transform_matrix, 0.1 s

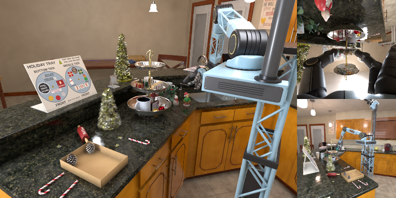R 525 -465 234, 53 71 -47, -79 62 4, 51, tips 0 -38 176, 30 124 157, 0 36 178, -30 125 157. Base. Camera -93 1044 681, 52 -78 -35, -83 -56 1
matrix: -0.321 -0.786 0.528 0.525 -0.348 0.616 0.706 -0.465 -0.881 0.043 -0.471 0.234; gripper: 0.051; thumb: 0.000 -0.038 0.176; index: 0.030 0.124 0.157; middle: 0.000 0.036 0.178; ring: -0.030 0.125 0.157
base: 0.000 0.000 0.000

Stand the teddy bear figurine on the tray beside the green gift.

matrix: -0.367 -0.609 0.704 0.502 -0.218 0.792 0.571 -0.498 -0.904 0.056 -0.423 0.204
